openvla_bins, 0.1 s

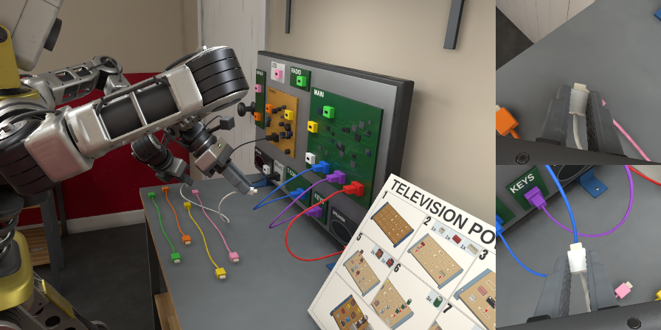R -7 48 915, 69 71 15, -14 34 -93, 17. L -190 49 1243, 40 47 79, 82 20 -54, 17. Base. Camera 524, 1 -94 -35

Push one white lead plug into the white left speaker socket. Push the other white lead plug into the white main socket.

139 119 136 130 114 123 0 137 126 120 128 142 135 0 128 128 128
